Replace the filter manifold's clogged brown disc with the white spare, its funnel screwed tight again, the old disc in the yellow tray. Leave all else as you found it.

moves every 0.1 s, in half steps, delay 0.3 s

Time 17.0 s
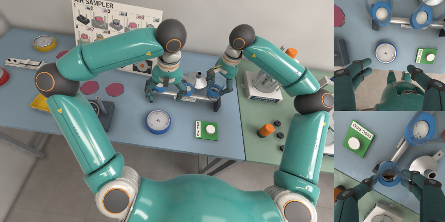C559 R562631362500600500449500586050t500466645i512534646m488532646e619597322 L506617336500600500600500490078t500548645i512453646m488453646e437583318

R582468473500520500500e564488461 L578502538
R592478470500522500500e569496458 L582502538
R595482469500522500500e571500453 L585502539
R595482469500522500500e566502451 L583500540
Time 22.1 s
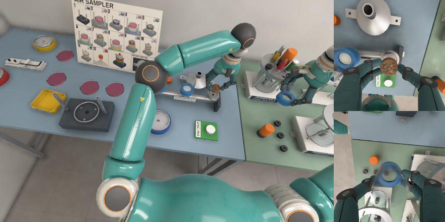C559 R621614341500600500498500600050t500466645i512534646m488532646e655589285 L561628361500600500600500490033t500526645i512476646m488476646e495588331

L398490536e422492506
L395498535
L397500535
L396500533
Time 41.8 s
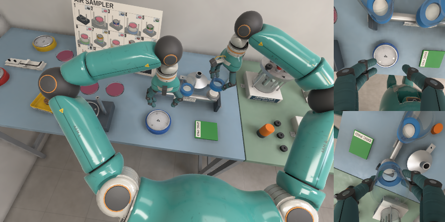C559 R562622362500600500461500592050t500467645i512535646m488533647e616583315 L505627336500600500600500490055t500537645i512465647m488465647e435589321

R503546497
R502536499
R500526500
R500514500
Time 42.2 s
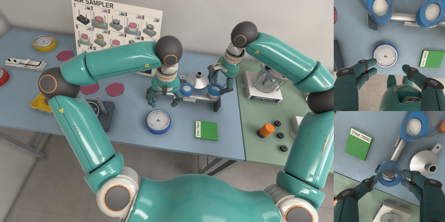C559 R562630361500600500461500592050t500467645i512535646m488533647e619586316 L505627336500600500600500490055t500537645i512465647m488465647e435589321

R500506500
R497504499499498498500
hold
hold
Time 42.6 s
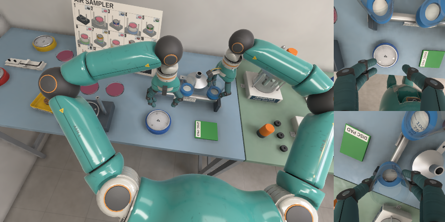C559 R562635361500600500461500592050t500467645i512535646m488533647e621589317 L506627336500600500600500490055t500537645i512465647m488465647e435589321

R499504498500530500500e498488495
R499504498500562500500
R497504499498586501500
R497504499498600501500
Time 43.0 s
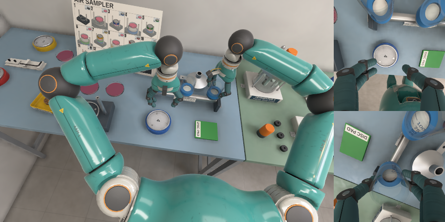C559 R562635361500600501463499593050t500467645i512534646m488533647e621589317 L506627336500600500600500490055t500537645i512465647m488465647e435589321

R497504499500606500500e493480490
R498504501500610500500e496490495
R498504501500610500500
R498504501500608500500e499504503
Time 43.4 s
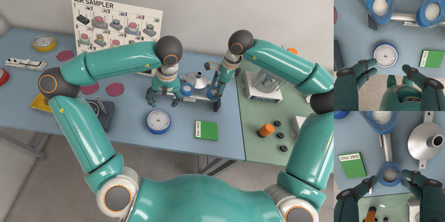C559 R562635361500600500519500598050t500467645i512535646m488533647e620586315 L506627336500600500600500490055t500537645i512465647m488465647e435589321

R499504503502608499500
R499504503503608501500e498500501
R499504503501610502500e502506504
R502504504501610502500
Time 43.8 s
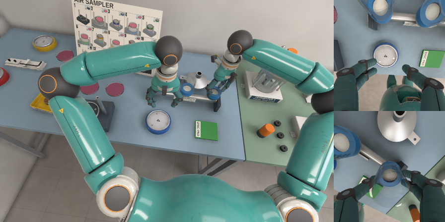C559 R562635360500600500585500553050t500467645i512535646m488533647e619584315 L505627336500600500600500490055t500537645i512465647m488465647e435589321

R502504504500608500500e500506504
R502504504502608499500
R503504503502608499500e500500500
R503504503502610499500
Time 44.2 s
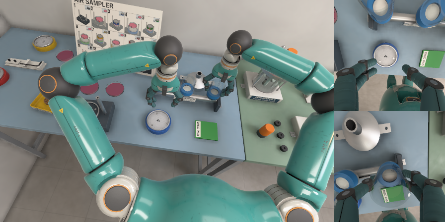C559 R561635361500600500597500474050t500466645i512534646m488533647e619584315 L505627336500600500600500490055t500537645i512465647m488465647e435589321

R503504503501610502500
R505504502501610502500e505506502
R505504502502608499500
R504504500502608499500e503504501
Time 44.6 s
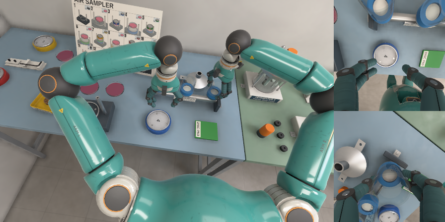C559 R561635361501600500538500407050t500466645i512534646m488533646e618584315 L505627336500600500600500490055t500537645i512465647m488465647e435589321

R506504499502610499500
R506504499500610500500e504500498
R505504498502608499500e505506502
R505504498502608499500
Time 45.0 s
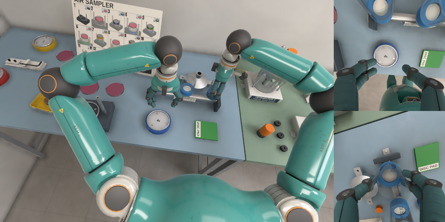C559 R561636362500600500458500409050t500466645i512534646m488532646e618584315 L505627336500600500600500490055t500537645i512465647m488465647e435589321

R505504496499608498500
R503504497499608498500
R503504497501592497500
R502504495501572497500
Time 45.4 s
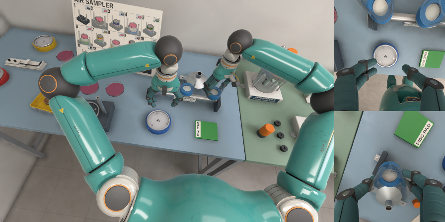C559 R562636362499600500405499469050t500467645i512534646m488533646e619584315 L505627336500600500600500490055t500537645i512465647m488465647e435589321

R501504497499542498500t500525493m500482496
R501504497
R501504497499502498500
hold
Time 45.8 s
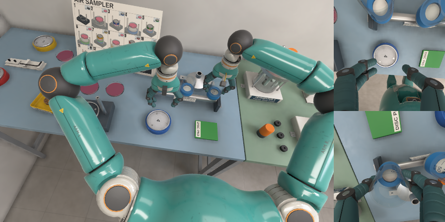C559 R562636362500600501405500530050t500467645i512534646m488533646e618582313 L505627336500600500600500490055t500537645i512465647m488465647e435589321

Rt500519495i500485497m500487497
Rt500506499i500495500m500495500
R500504500499498498500t500499500i500501500m500501500
R500504500499496498500t500498500i500502500m500502500
R500504500499492498500t500497500i500503500m500503500
R500502500499472498500t500496500i500504500m500504500
R500500500499446498500t500495500i500504500m500505500
